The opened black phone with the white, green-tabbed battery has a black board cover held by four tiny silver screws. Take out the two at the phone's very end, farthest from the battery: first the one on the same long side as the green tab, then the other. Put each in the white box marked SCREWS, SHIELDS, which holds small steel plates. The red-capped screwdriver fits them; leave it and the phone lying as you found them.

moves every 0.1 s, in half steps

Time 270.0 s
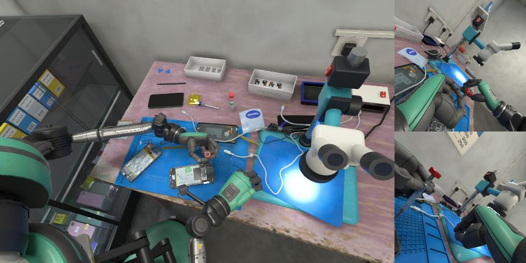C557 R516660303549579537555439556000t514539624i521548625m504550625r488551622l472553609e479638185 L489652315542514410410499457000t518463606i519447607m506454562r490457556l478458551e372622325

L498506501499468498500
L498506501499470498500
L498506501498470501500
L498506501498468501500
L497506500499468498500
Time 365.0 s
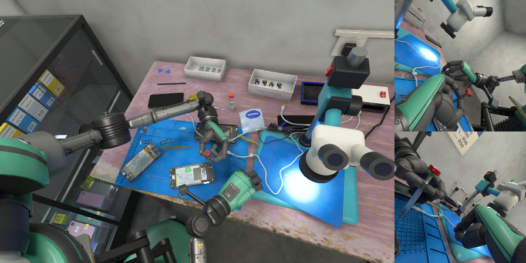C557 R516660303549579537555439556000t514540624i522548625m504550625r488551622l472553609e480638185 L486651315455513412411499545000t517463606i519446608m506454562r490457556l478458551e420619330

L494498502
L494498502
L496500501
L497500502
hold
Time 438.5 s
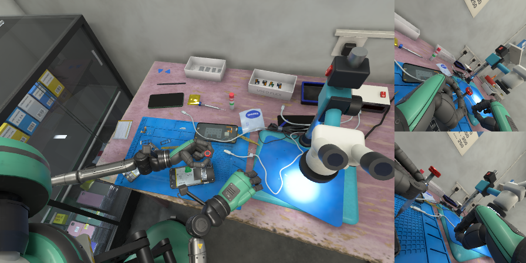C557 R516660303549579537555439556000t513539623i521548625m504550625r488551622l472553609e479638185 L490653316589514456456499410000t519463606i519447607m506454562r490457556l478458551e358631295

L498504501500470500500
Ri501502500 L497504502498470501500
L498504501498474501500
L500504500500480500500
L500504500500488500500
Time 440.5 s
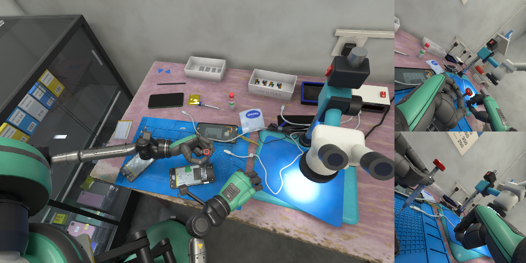C557 R516660303549579537555439556000t513539623i521548625m504550625r488551622l472553609e479638185 L489649316574514434433498426000t518463606i519447607m506454562r490457556l478458551e358624310

L500500500500536500500
L500498500500536500500
L500498503501536502500t502484491i503515489e532496536
L501500502501538502500
L500502500501538502500
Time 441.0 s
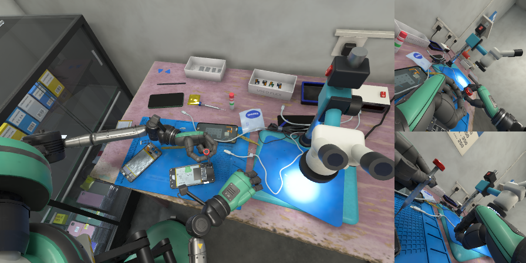C557 R516660303549579537555439556000t513539623i521548625m504550625r488551622l472553609e479638185 L488649315546513412412499453000t518463606i519447607m506454562r490457556l478458551e366622321

L501500502500536500500
L500500500500536500500
L500498500501536502500
L501498502501536502500
L501498502500536500500
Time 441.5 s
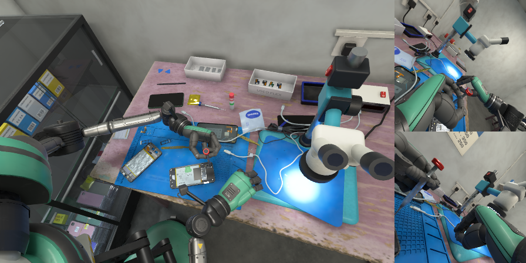C557 R516660303549579537555439556000t513539623i521548625m504550625r488551622l472553609e479638185 L487649315514513402401499486000t518463606i519447607m506454562r490457556l478458551e380622329

L502500499500536500500
L502500499501538502500
L500498500501538502500
L502498499500536500500
Ri500503500 L500500497500536500500
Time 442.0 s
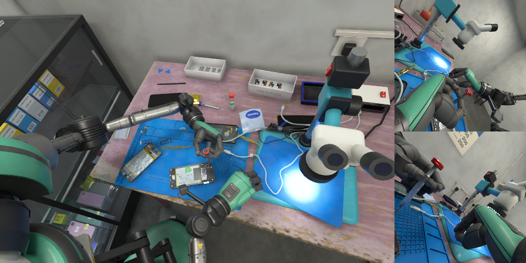C557 R516660303549579537555439556000t513539623i521548625m504550625r488551622l472553609e479638185 L486649315483513402401499517000t518463606i519447607m506454562r490457556l478458551e399622331

L500498497500538500500
L502498499501536502500e575478506
L500500500503528500500
L500504500502520499500
L499506498
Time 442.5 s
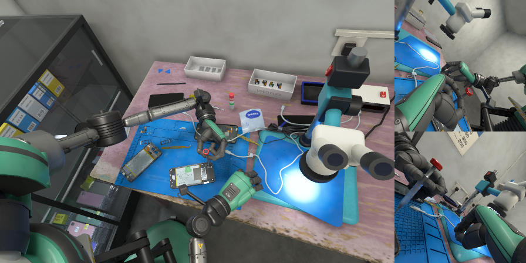C557 R516660303549579537555439556000t513539623i521548625m504550625r488551622l472553609e479638185 L485649315456513411410499544000t518463606i519447607m506454562r490457556l478458551e416618331

L500506500
L500508500
hold
hold
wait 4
L500500500
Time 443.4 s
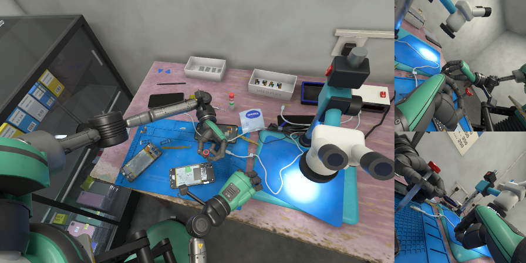C557 R516660303549579537555439556000t513539623i521548625m504550625r488551622l472553609e479638185 L485651315455513411411499545000t518463606i519447607m506454562r490457556l478458551e418618331

L502502499
L503502498
L503500498
L503500498
hold
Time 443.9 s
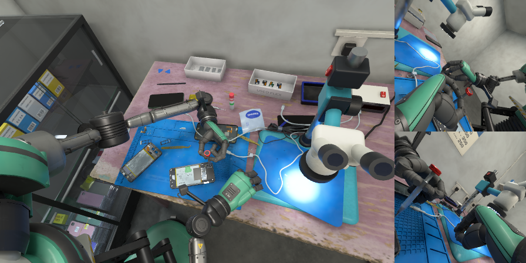C557 R516660303549579537555439556000t513539623i521548625m504550625r488551622l472553609e479638185 L486651314455513411411499545000t518463606i519447607m506454562r490457556l478458551e418619330

hold
hold
Ri501503500 L500500500
hold
hold
Ri500503500
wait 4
L502500499
hold
L500500500
L500502500
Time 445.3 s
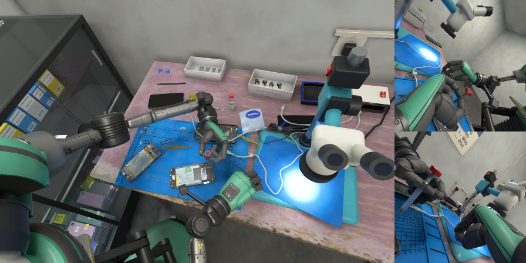C557 R516660303549579537555439556000t513540623i521548625m504550625r488551622l472553609e479638185 L486651314455513411411499545000t518463606i519447607m506454562r490457556l478458551e419619330

L500502500
L500502500
L497504500
L497506500503500500500
hold
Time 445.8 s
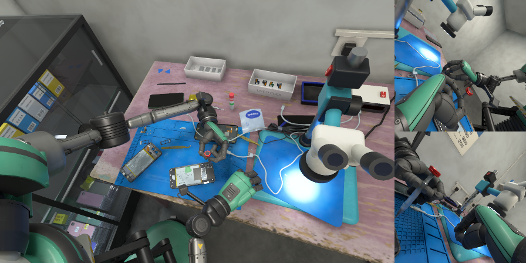C557 R516660303549579537555439556000t513540623i521548625m504550625r488551622l472553609e479638185 L486652314456514412411499545000t519463606i519447607m506454562r490457556l478458551e419618330

hold
Ri501502500 L497506500500494500500
L497506500500484500500
L497506502500476500500
L497504502498472501500
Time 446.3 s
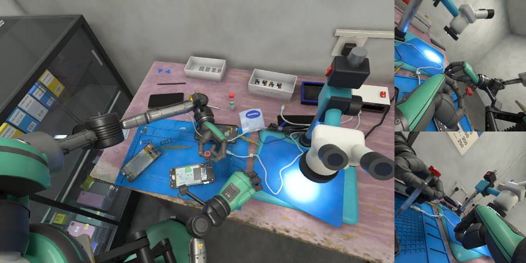C557 R516660303549579537555439556000t513540623i522548625m504550625r488551622l472553609e479638185 L486652314465515408407499536000t519463606i519447607m506454562r490457556l478458551e412620331

L498504501498470501500
L498506501500470500500
L498504501498470501500e436502503
L497504500498470501500
L497506500500470500500
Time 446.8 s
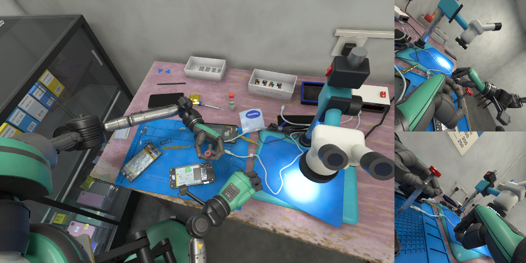C557 R516660303549579537555439556000t513540623i522548625m504550625r488551622l472553609e479638185 L487652314491514401400499509000t519463606i519447607m506454562r490457556l478458551e396622332

L497504500500468500500
L496504501498468501500
L497506502498470501500
L498506501500470500500
L497504500500470500500
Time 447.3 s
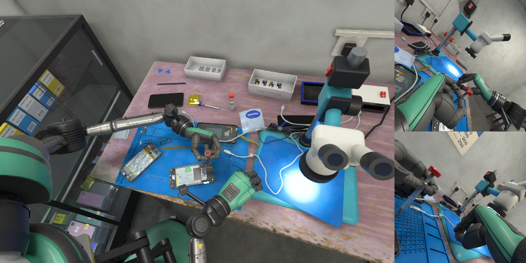C557 R516660303549579537555439556000t513540623i522548625m504550625r488551622l472553609e479638185 L488652315518515403402499481000t519463606i519447607m506454562r490457556l478458551e381622329

L497504500497470500500
L499504498497468500500
Ri500502500 L499504498500468500500
L499506498500470500500
L497504500499470498500e466516458
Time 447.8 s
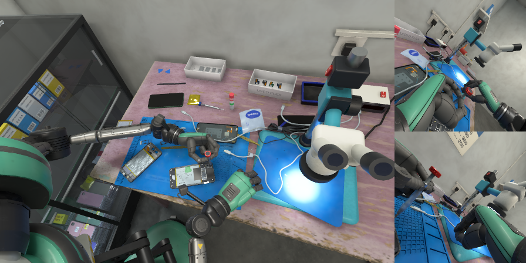C557 R516660303549579537555439556000t513539623i522548625m504550625r488551622l472553609e479638185 L489652315545514412411499455000t519463606i519447607m506454562r490457556l478458551e369622323

L498504501499470498500
L498504501498470501500
L499504498498470501500
L497504500500468500500
L497504500500468500500
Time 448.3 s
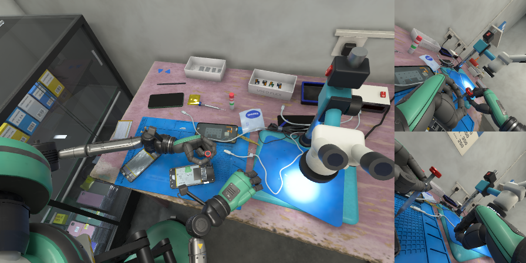C557 R516660303549579537555439556000t513539623i521548625m504550625r488551622l472553609e479638185 L489652315567514428427499432000t519463606i519447607m506454562r490457556l478458551e361625313

L497504500499470498500
L500504500499470498500
L500504500500470500500
L498504501500470500500
L498504501500468500500
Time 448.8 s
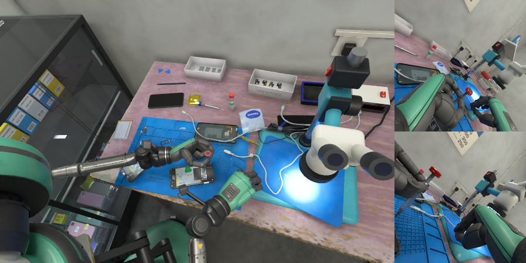C557 R516660303549579537555439556000t513539623i521548625m504550625r488551622l472553609e479638185 L490653316585514449448499414000t519463606i519447607m506454562r490457556l478458551e358630299

L497504500499468498500
L497504500499470498500
L498504501498470501500
L498504501498474501500t500484491i503515490
L498504501500480500500
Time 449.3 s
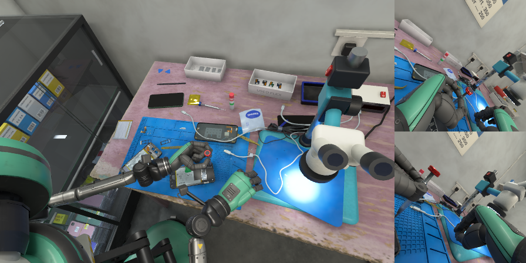C557 R516660303549579537555439556000t513539623i521548625m504550625r488551622l472553609e479638185 L490653317595514473473498404000t519463606i519447607m506454562r490457556l478458551e360635279

L498506501500488500500
L500506500
Ri500503500
hold
hold
L498502501
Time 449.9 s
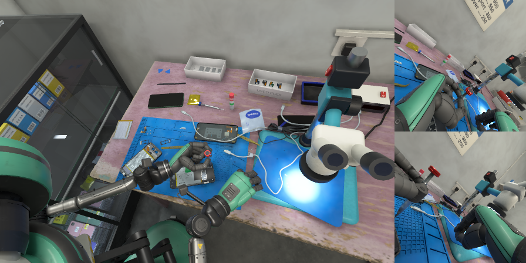C557 R516660303549579537555439556000t513539623i521548625m504550625r488551622l472553609e479638185 L490653317597513478478499403000t518463606i519447607m506454562r490457556l478458551e361635273

L498498501
L500494500
L500490500
L500488500500508500500
L500490500500518500500
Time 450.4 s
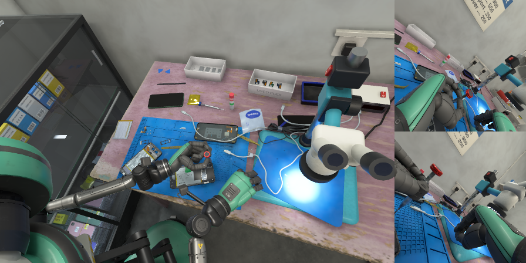C557 R516660303549579537555439556000t513539623i521548625m504550625r488551622l472553609e479638185 L490651317596514476476498403000t516463606i519446608m506454562r490457556l478458551e359634278

L500490503500528500500
L500492503500534500500
L500496500500536500500
L500498500500538500500
L501500502500538500500
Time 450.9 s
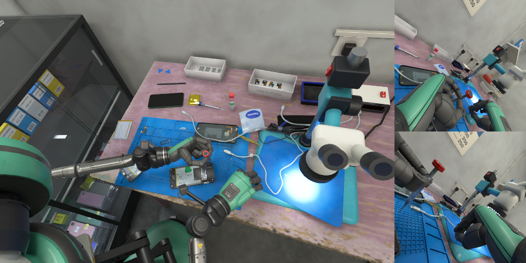C557 R516660303549579537555439556000t513539623i521548625m504550625r488551622l472553609e479638185 L489649316584513447447498415000t516463606i519447608m506454562r490457556l478458551e356628302

L501500502500536500500e513474571
L500500500501536502500
L501500502501536502500
L501500502500538500500e529490541
L498498501500538500500e533498530
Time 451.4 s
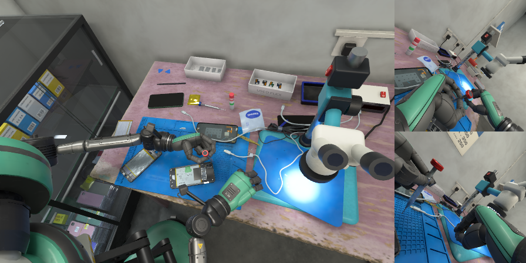C557 R516660303549579537555439556000t513539623i521548625m504550625r488551622l472553609e479638185 L489649316561513422421499438000t516463606i519447608m506454562r490457556l478458551e362622318

L500500500501536502500t504484491
L500500500501536502500
L501500502501536502500
L501500502501536502500
L501498502500536500500
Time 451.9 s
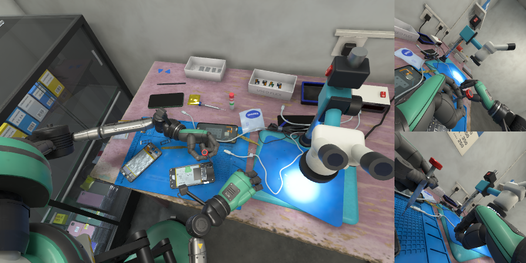C557 R516660303549579537555439556000t513539623i521548625m504550625r488551622l472553609e479638185 L488649315531513406405498469000t516463606i519446608m506454562r490457556l478458551e374622326

L500498500500536500500
L502500499501538502500
L502500499501538502500
L500498500500536500500
L500498500500536500500
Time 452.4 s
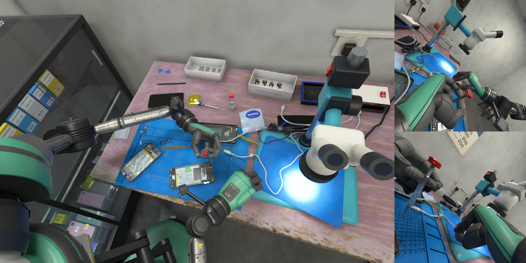C557 R516660303549579537555439556000t513540623i521548625m504550625r488551622l472553609e479638185 L486649315497513401400498503000t516463606i519446608m506454562r490457556l478458551e391622331

L502498499500536500500
L502498499501536502500
L502500499501538502500
L502500499502536499500e577480505
L502500499502528499500
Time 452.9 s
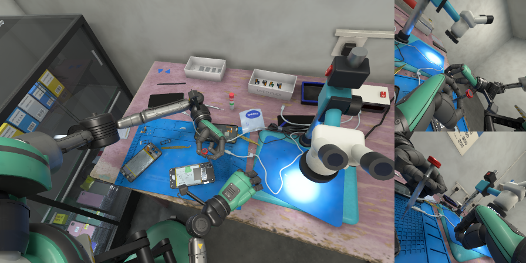C557 R516660303549579537555439556000t513540623i521548625m504550625r488551622l472553609e479638185 L485649315466513407406498534000t516463606i519446608m506454562r490457556l478458551e411620332

L500502500500520500500t505484491
L499506498
L499508498500504500500
hold
L500504500
